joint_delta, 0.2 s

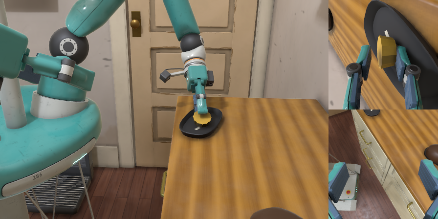R joints 7 18 91 37 78 66, 480 -139 286, 2 83 -55, 99 5 11, 96. L joints 48 23 123 60 46 -60, 417 335 36, 52 -59 -61, -41 46 -79, 34. Torso joints 537. Camera 864 -416 448, -55 72 -42, 80 60 -1

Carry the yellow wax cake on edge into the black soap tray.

L507497499493505501500
